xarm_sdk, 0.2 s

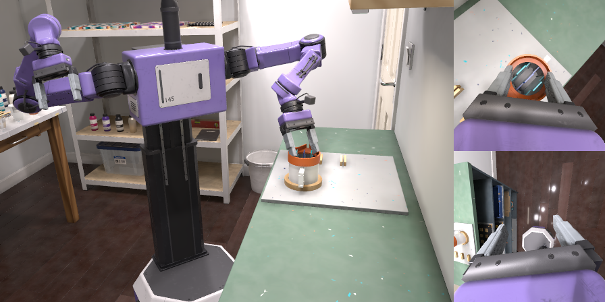R 239 -421 313, 43 -3 -90, -50 -84 -21, 94. L 543 206 119, 57 -8 -82, -13 -99 1, 67. Base. Camera 1441 -513 584, -83 42 -37, 47 88 -4
right.set_servo_cartesian([239.4, -421.0, 313.4, -166.6, -22.1, -36.0])
right.set_gripper_position(850)
left.set_servo_cartesian([543.2, 206.3, 119.2, 179.5, -35.0, -7.2])
left.set_gripper_position(608)
base.move(0.0, 0.0, 0.0)

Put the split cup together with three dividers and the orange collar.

right.set_servo_cartesian([241.0, -421.0, 313.4, -166.7, -22.0, -35.9])
left.set_servo_cartesian([543.5, 206.2, 120.3, 179.6, -33.7, -7.3])
left.set_gripper_position(621)
